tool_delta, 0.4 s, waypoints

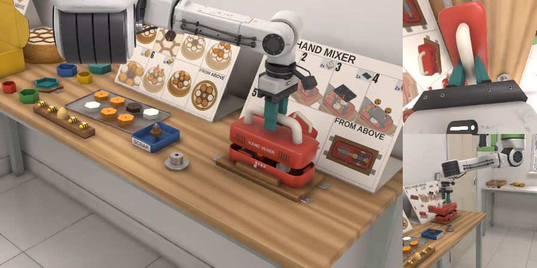R 192 582 1138, 0 100 0, -65 0 -76, 26. Base. Camera 722, 2 48 88, 100 -3 0

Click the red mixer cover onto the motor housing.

R501501518500500500475 B500500500
